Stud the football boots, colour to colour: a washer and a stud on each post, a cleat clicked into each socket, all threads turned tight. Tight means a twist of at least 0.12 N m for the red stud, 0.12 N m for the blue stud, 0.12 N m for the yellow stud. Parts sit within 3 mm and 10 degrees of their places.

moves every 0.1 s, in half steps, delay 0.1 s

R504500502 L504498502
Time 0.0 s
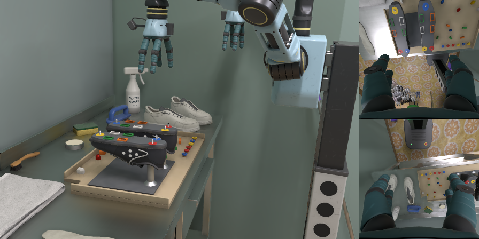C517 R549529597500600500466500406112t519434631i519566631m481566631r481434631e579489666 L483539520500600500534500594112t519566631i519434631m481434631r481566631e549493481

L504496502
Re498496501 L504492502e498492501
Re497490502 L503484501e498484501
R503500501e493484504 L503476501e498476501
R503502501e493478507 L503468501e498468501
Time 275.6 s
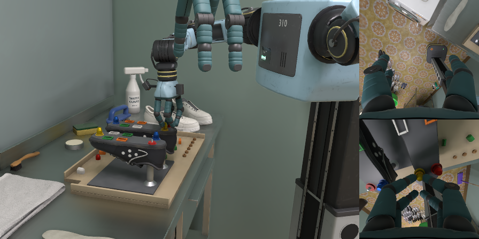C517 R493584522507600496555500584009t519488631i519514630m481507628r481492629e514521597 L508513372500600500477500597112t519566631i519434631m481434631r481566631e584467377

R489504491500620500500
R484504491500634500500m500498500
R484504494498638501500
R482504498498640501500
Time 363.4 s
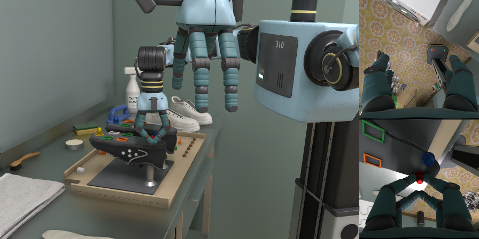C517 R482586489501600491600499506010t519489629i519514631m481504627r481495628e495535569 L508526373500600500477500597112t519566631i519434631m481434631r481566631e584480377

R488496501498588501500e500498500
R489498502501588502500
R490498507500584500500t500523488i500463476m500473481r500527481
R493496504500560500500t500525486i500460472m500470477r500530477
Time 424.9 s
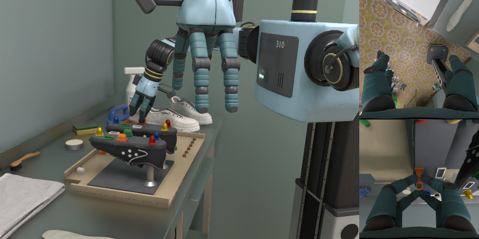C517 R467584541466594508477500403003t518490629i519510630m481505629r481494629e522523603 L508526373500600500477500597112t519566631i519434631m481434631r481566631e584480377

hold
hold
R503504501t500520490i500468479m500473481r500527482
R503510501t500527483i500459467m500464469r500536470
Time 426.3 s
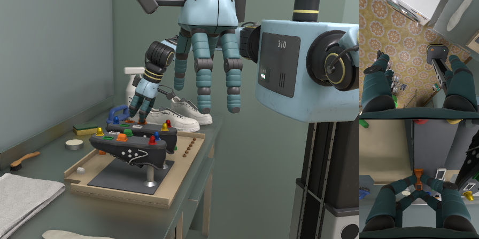C517 R467584540467594507478499403002t518490628i519508629m481504629r481495628e521524603 L508526372500600500477500597112t519566631i519434631m481434631r481566631e584479377

R502510503t501519491i500472483m500475483r500525484
R502502503t501514495i500479490m500482490r500517490
R502496503t501510497i500486494m500488494r500511494
R504494502t501508498i500489495m500492496r500508496
R504492502t500506498i500491496m500494497r500506497
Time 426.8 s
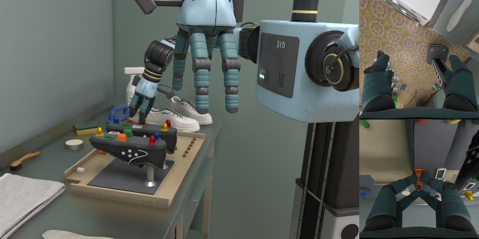C517 R467584540468594507478500403004t518490629i519510630m481505629r481494629e521524603 L508526372500600500477500597112t519566631i519434631m481434631r481566631e584480377

Rt500505499i500492497m500496498r500504498
R503494501t500504499i500493498m500497499r500503499
Rt500503499i500494498m500497499r500502499
hold
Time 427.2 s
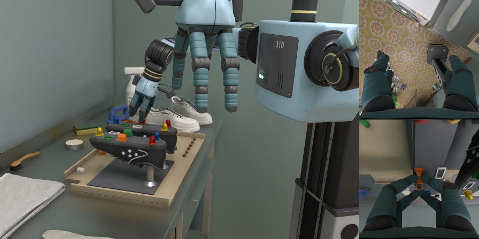C517 R467583541467594507477500403005t519490630i519511631m481506629r481493629e522523603 L508526373500600500477500597112t519566631i519434631m481434631r481566631e584480377

Rt500503499m500498499r500502499
Rr500502500
Rt500501500i500497499m500499500r500501500
Rt500500499i500501500m500499500r500501500
Rt500498500i500503500m500502500r500498500
Rt500496500i500504500m500504500r500496500
R504490502t500496500i500504500m500504500r500495500
R502476503t500497500m500507500r500495500
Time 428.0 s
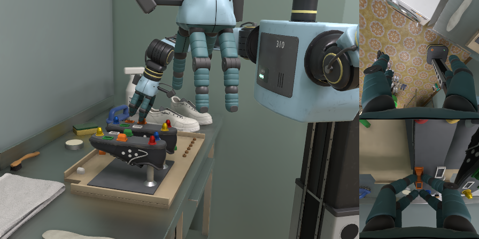C517 R467583541467594507477500403011t519486630i519513631m481509630r481490630e522523604 L508526373500600500477500597112t519566631i519434631m481434631r481566631e584480377

R506462515500508500500t500498500i500503500m500506501r500495501
R512450535500522500500m500505501r500496501
R521456563499540498500t500499501m500503501r500497501
R531476588501556497500
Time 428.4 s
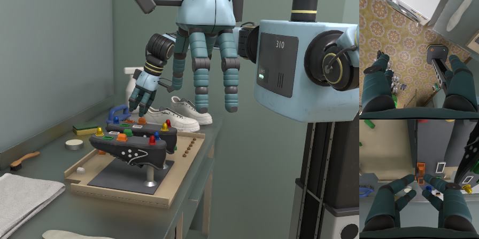C517 R468577544468594510471500404016t519484630i519517631m481515631r481485630e525522606 L508526372500600500477500597112t519566631i519434631m481434631r481566631e584480377

R535504605499570496500
R538528610499578496500m500501500
R539546607498584497500
R538558602498586497500r500499500
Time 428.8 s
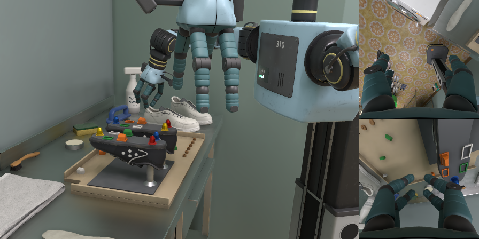C517 R474577561476595520436500423017t519483631i519517631m481516631r481484631e536522610 L508526373500600500477500597112t519566631i519434631m481434631r481566631e584480377

R536566596498588497500
R537570591498588497500
R538574588497588499500
R538578585497588499500
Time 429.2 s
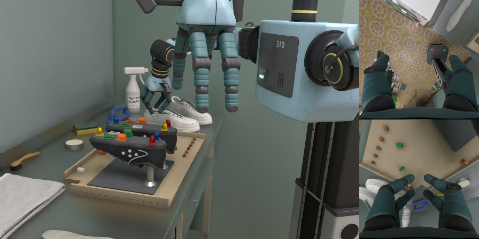C517 R480589577490596527407500464017t519483631i519517631m481517631r481483631e543523612 L508526373500600500477500597112t519566631i519434631m481434631r481566631e584480377

R539580582497586499500
R538584578497582499500
R536582570497574499500e511508502 Le500500500
R530576562498562501500
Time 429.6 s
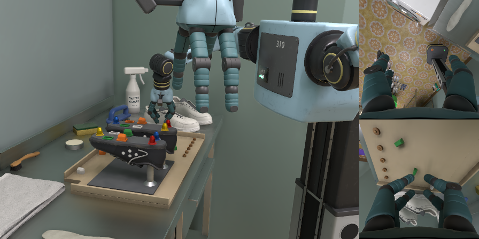C517 R486603591504596527401500513017t519483631i519517631m481517631r481483631e546523613 L508526373500600500477500597112t519566631i519434631m481434631r481566631e584480377

R524564549498546501500
R518550536499528503500
R511534524
hold
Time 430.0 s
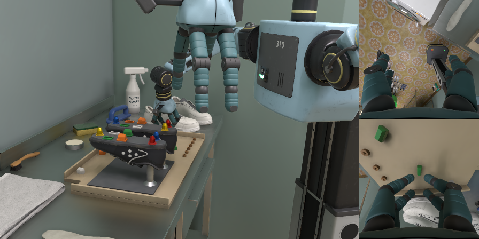C517 R490613599510597524408500538017t519483631i519517631m481517631r481483631e546524613 L508526373500600500477500597112t519566631i519434631m481434631r481566631e584480377

hold
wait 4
R502498499
hold
hold
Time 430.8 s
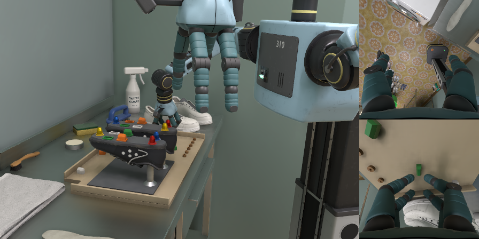C517 R490615600510597524408500539017t519483631i519517631m481517631r481483631e546524613 L508526373500600500477500597112t519566631i519434631m481434631r481566631e584480377

R502506496
R504514495
R502520496
R503522498
R502520499
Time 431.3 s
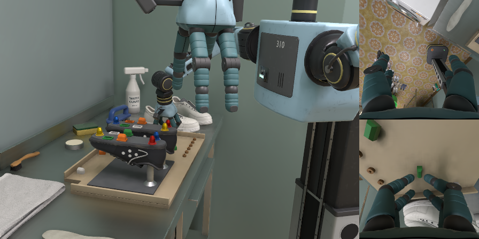C517 R490617599510597524408500539017t519483631i519517631m481517631r481483631e544524613 L508526373500600500477500597112t519566631i519434631m481434631r481566631e584480377

R502514499
hold
hold
R503500501
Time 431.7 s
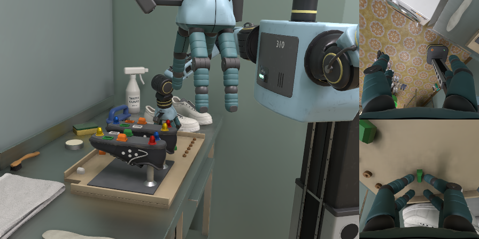C517 R490620599510597524408500539017t519483631i519517631m481517631r481483631e543524613 L508526373500600500477500597112t519566631i519434631m481434631r481566631e584480377

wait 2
Rt500506500i500496500m500495500r500504500
hold
R503500501i500496500m500495500r500504500
Rm500499500
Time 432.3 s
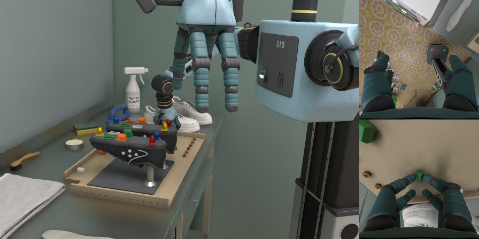C517 R490620599510597524408500539009t519488631i519514631m481513631r481486631e543524613 L508526373500600500477500597112t519566631i519434631m481434631r481566631e584480377

Rt500508497i500489496m500489496r500511496
Rt500514493i500480490m500480490r500520490
Rt500515492i500478488m500479488r500520489
R502498499t500513494i500481491m500487493r500513493
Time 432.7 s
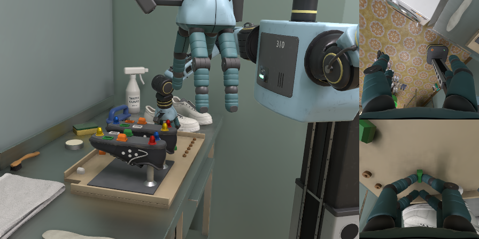C517 R490620599510597524408500539004t519491630i519512630m481505628r481494628e543524613 L508526373500600500477500597112t519566631i519434631m481434631r481566631e584480377

R502488499t500511496i500483493m500489495r500510495
R501476497t500510496i500484493m500490495
R495458489500506500500m500490495r500509496
R489442476500514500500t500508496i500486494m500492496r500507497
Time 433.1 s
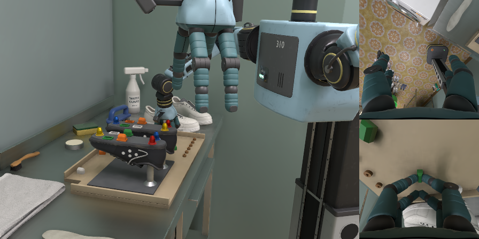C517 R490618599510597524408500539004t519491631i519512630m481505629r481494628e544524613 L508526373500600500477500597112t519566631i519434631m481434631r481566631e584480377

R480426453499530498500t500507497i500488495m500494497r500505498
R471414433499546498500t500506497i500490496m500495498r500504498
R466410414500560500500m500496498
R462410405500568500500t500506498r500504499
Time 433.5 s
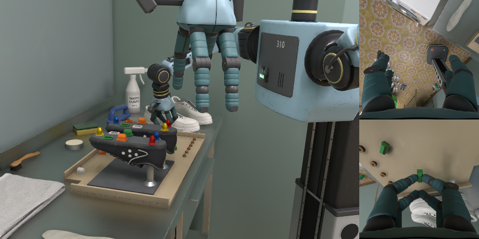C517 R487605591514597521417500555005t519491631i519512630m481506629r481493629e541524612 L508526373500600500477500597112t519566631i519434631m481434631r481566631e584479377

R463414399500572500500r500505498
R461418396499576498500t500507498i500489496m500494498r500506498
R460424392499576498500t500507497m500495498r500505498
R458430388499576498500t500506497i500491496m500496498r500504498
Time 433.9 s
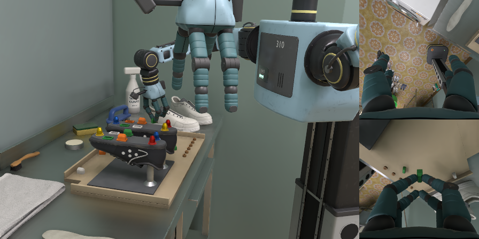C517 R480591574522597514446500584005t519491631i519512631m481506629r481493629e529524608 L508526373500600500477500597112t519566631i519434631m481434631r481566631e584480377

R456436385500574500500t500504498i500493497m500498499r500502499e418486454
R455444383500574500500t500503499i500494498m500499500r500501500e419486449
R452458380500570500500t500504499i500493498e421486440
R452472380500566500500t500505498i500492497m500497499r500502499e425492435
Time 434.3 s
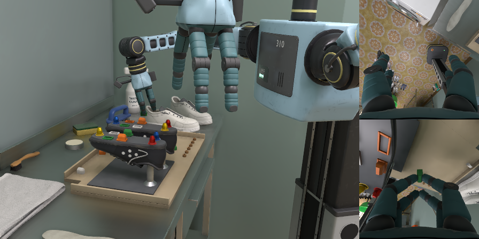C517 R472581555526597504486500599006t519490631i519513631m481507629r481493629e516522599 L508526373500600500477500597112t519566631i519434631m481434631r481566631e584479377

R455488388500558500500e432494435 Le497500499
R459502400498546501500t500504499i500494498m500499500r500501500
R467510423498530501500t500503499r500500501
R476514446498518501500i500495498m500501500
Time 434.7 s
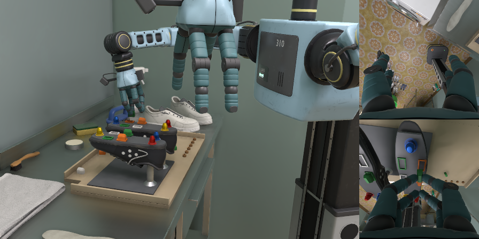C517 R464579536526596496518499598006t519490631i519512631m481507630r481492629e505521589 L508526372500600500477500597112t519566631i519434631m481434631r481566631e584479377

R487510470t500503499i500496499r500499500
Rt500502499m500501500r500499500
Ri500497499m500501500r500498500
Ri500497499m500502501
